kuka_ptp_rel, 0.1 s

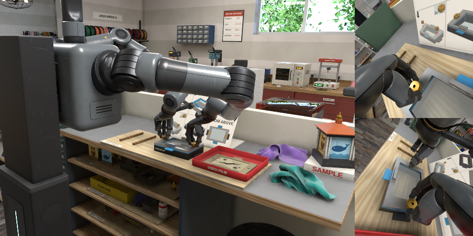R joints 56 72 -77 96 -61 41 121, 509 -143 68, -1 1 -100, 27 96 1, 20, tips 17 29 123, 25 68 125, 6 64 124, -14 43 56. L joints 108 18 -118 81 -85 81 -32, 498 16 67, 1 0 -100, -34 -94 -1, 21, tips 17 -29 123, 25 -66 124, 6 -66 124, -14 -43 56. Torso joints 710. Base. Camera -473 -838 473, 75 61 -24, 63 -77 2

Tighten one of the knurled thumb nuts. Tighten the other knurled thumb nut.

R: PTP_REL {A1 -0.03, A2 -1.88, A3 0.83, A4 -2.69, A5 1.74, A6 4.58, A7 -6.60}
R: GRIP(23.1)
R: SET_thumb({thumb_x 0.0, thumb_y -1.2, thumb_z 0.1})
R: SET_index({index_x 0.2, index_y 1.9, index_z 0.2})
R: SET_middle({middle_x 0.0, middle_y 0.9, middle_z 0.3})
L: PTP_REL {A1 -1.20, A2 -0.71, A3 0.31, A4 -3.03, A5 2.59, A6 2.27, A7 2.73}
L: GRIP(23.3)
L: SET_index({index_x 0.1, index_y -2.1, index_z 0.0})
L: SET_middle({middle_x 0.0, middle_y -1.3, middle_z 0.1})
